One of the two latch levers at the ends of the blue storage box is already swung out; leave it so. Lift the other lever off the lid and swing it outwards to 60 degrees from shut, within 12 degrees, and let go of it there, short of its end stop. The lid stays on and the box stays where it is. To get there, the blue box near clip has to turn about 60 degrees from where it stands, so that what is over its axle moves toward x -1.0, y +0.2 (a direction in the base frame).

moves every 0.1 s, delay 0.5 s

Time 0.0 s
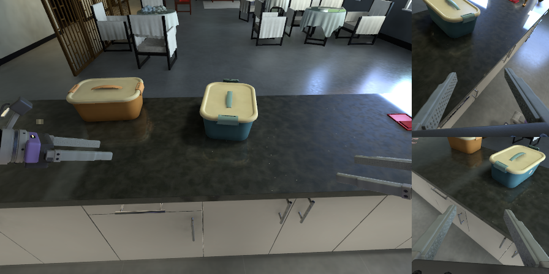C540 R575584324443549566578507562080e525561226 L438588341569553549567477430080e460559230

hold
R500497500 L500497500
R500491500e500491500 L500491500e500491500
R500483501e500482501 L500483500e501482500
R500476502e499477501 L500476502e501477501
R500473502500500500500e499478502 L500472502500500500500e500477501
R500474500e499478502 L500473501e501477501
R500478499e498478502 L500478500e502477500
R500481500e498478502 L500481500e502477500
R500481501e498478502 L500481501e502477500
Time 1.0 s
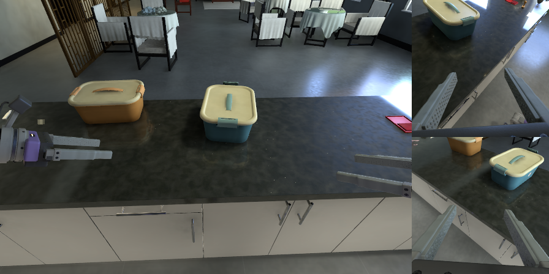C540 R575582324443549566578507562080e525561226 L438586341569553549567477430080e460559231

R500484500e497478503 L500485500e503477500
R500492499e496482502 L500493499e503480500
R500500499 L500500498
hold
hold
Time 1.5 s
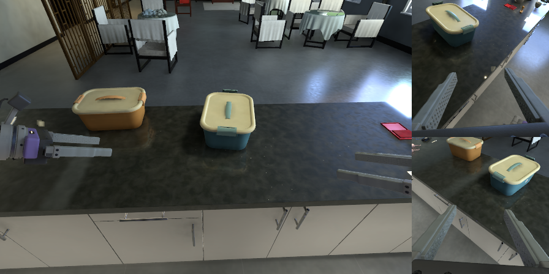C540 R575582325443549566578507562080e524561228 L438586342569552549567477429080e460559232

hold
hold
R494501513497499498500
R487502522494497497500
R481505532492496495500
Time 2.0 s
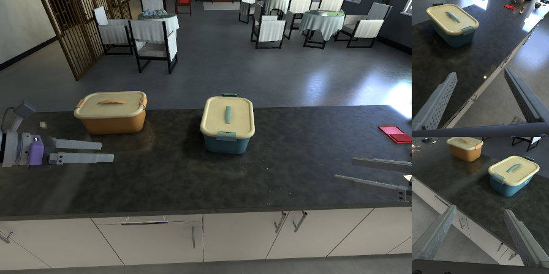C540 R575585325443549566578507562080e523561229 L438589342569553549567477429080e461559232

R477508540490495493500 L500500499
R475511545490495491500
R475513547490495490500
R475515546491494489500
R475517544492494489500
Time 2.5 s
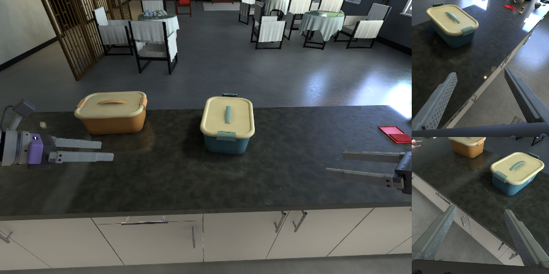C540 R569587335443558558575509565080e528560228 L438589342569553549567477429080e461559232

R476520544494494489500
R477521544495494488500
R477523544495494487500
R478524543496494487500
R478525542498493487500
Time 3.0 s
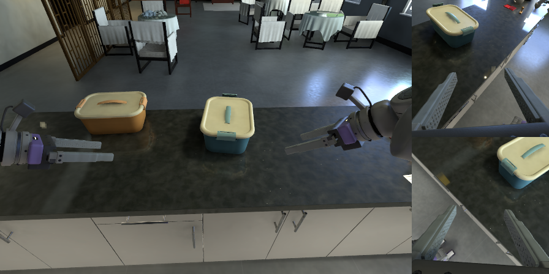C540 R557594357450576541570507571080e543559239 L437589342569553549567477430080e461559231

R479525542499492487500
R479526542500492486500
R479527542501492486500
R479528542502492486500
R480529542503491486500
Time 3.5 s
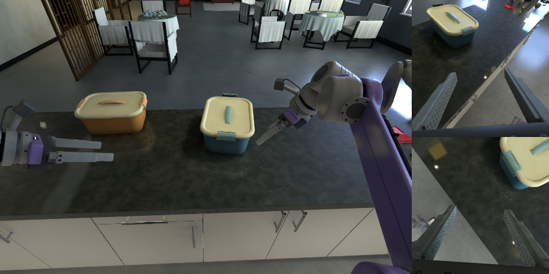C540 R543609383467590529560496580080e548563261 L437589342569553549567477430080e461559231

R480528542504490486500
R481527541506489486500
R481526540507489486500
R482524538508489487500
R485520532508490490500
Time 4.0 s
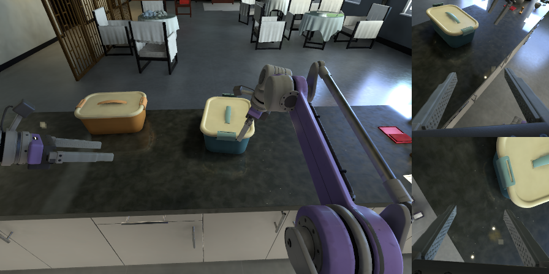C540 R533622403486595527545482588080e543575284 L438589342569553549567477430080e461559231

R488516525507492492500
R491511518505494494500
R494507513504495495500
hold
hold
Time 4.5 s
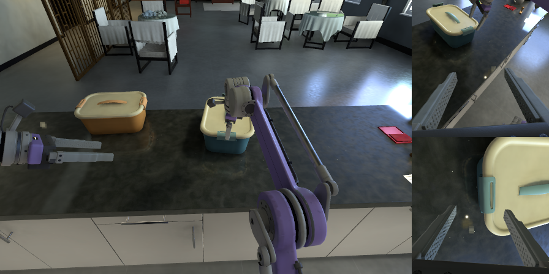C540 R523636424502593538520463591080e536589298 L438589342569553549567477430080e461559231

R500499500
hold
R500501501500500500490
R503507501
R506513502499500501476
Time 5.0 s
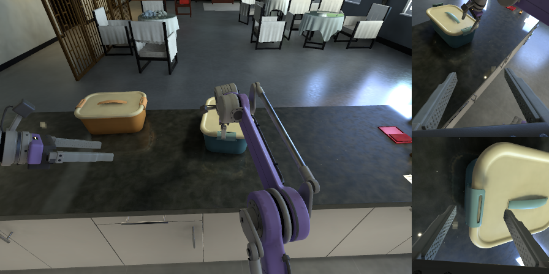C540 R520639430506590543510456589080e534592301 L438589342569553549567477429080e461559231

R507517503497500501500
R506520504497499500495
R505519505498499500500
R503515504498500501500
R502511503
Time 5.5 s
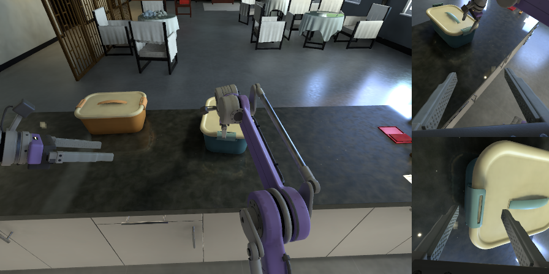C540 R521642431505590543511457590057e534593302 L438589342569553549567477429080e461559232

R501508503
hold
hold
R500500500500500500460
R500500500500500500460
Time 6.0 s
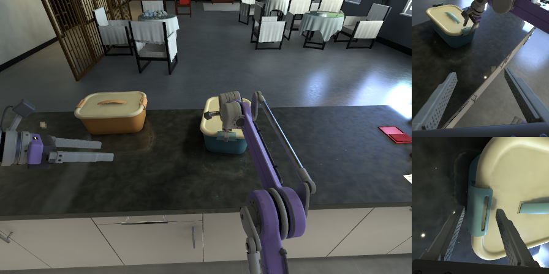C540 R523651433504592539511461591052e535598305 L437589342569553549567477429080e461559231

R500500500500500500460
hold
R500500500500500499461
R500500501
hold
hold
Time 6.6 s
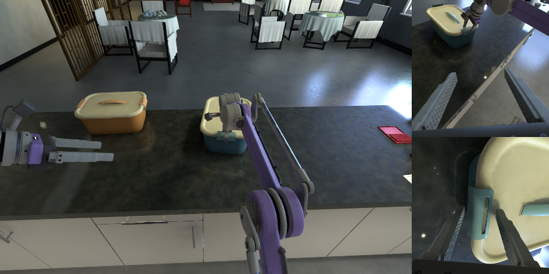C540 R523652433504592539511461591039e535599306 L437589342569553549567477429080e461559231

R500499501505500500500
R500499500509500499500
R500499500514500498500
R500498499518500498500
R500499499519500498500 L500500501
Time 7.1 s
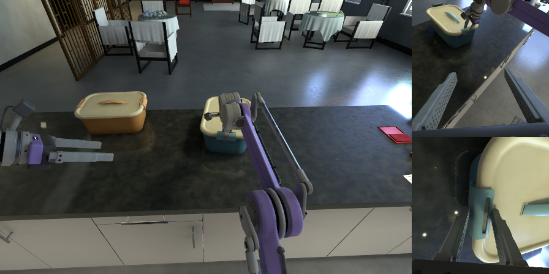C540 R523652433504592539511461591035e535600306 L437589342569553549567477429080e461559232

R500499499518500498500
R500500499518500498500
R500500499518500498500
R500500499517499498500
R500500499517500498500
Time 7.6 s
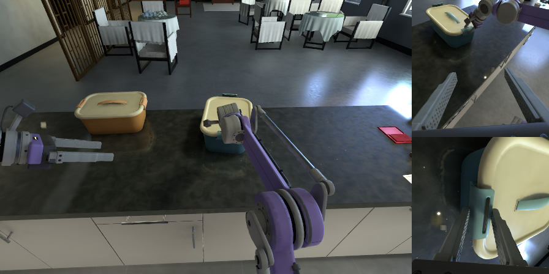C540 R523651432507579561509439579035e535583294 L438589342569553549567477429080e461559232

R500500499517500498500
R500500499517500498500
R500501499518500498500
R500501499518500498500
R499501499514500498500
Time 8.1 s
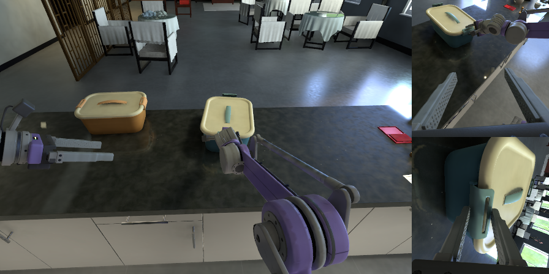C540 R523650431510554584506416553034e535577286 L438589342569553549567477429080e461559232

R499500500510500498500
R499500501506499499500
hold
hold
hold
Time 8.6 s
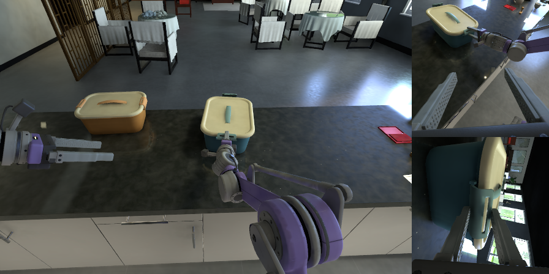C540 R523650429511522597503402522034e534579288 L437589342569553549567477429080e461559231

R500500502500500500516
hold
hold
hold
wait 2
R500500499500500500522
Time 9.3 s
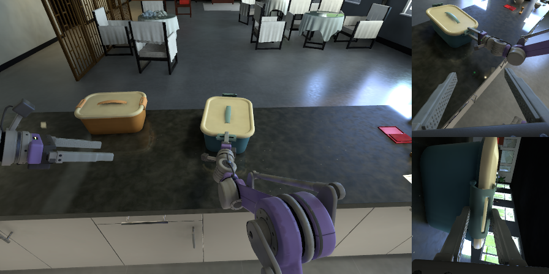C540 R523650429511519598502402519035e534580289 L437589342569553549567477429080e461559232

R499498492
R498496483499500500516
R497492473496500500500
R496487466493500501500
R495481464489500501500
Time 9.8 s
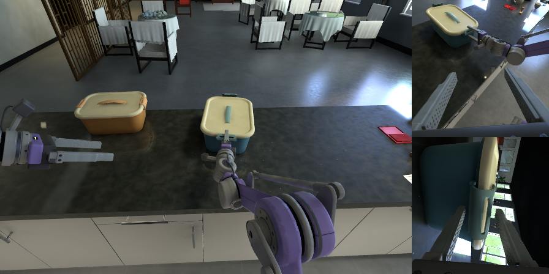C540 R523650429511519598502402519057e534580289 L437589342569553549567477429080e461559232

R496477467487500501500
R497477475488500502500
R498480483491500501500
R499489492495500500500
R499496498
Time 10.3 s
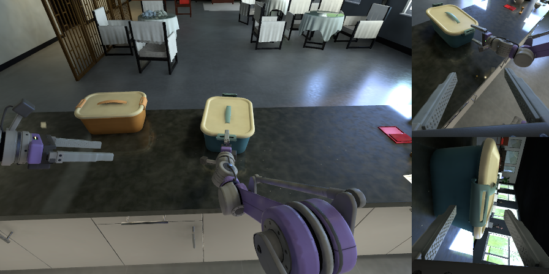C540 R521646416510526596503404526080e535570275 L438589342569553549567477429080e461559232

hold
hold
hold
hold
hold
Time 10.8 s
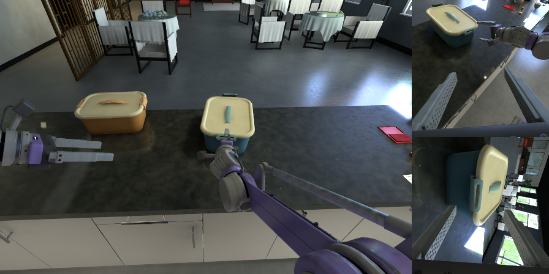C540 R520636406510542590504409542080e538564263 L437589342569553549567477429080e461559232

hold
hold
hold
hold
hold
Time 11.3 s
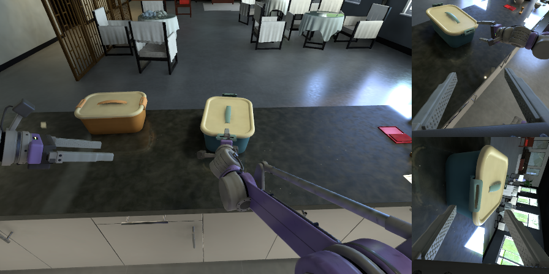C540 R520636406510542590504409542080e538564263 L437589342569553549567477429080e461559232

hold
hold
hold
hold
hold
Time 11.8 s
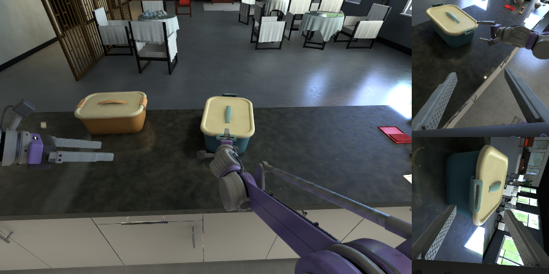C540 R520636406510542590504409542080e538564263 L438589342569553549567477429080e461559232

done
